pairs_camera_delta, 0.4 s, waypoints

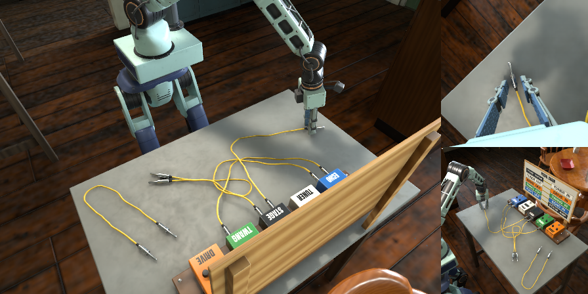R 319 -79 1057, 19 64 75, 9 74 -66, 34. Base. Camera 769, -2 -66 -75

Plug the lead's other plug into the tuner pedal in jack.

rotation rx=+0.1 ry=+0.0 rz=+0.1 grip=-34 | base forward=+0 left=+0 turn_left=+0.0
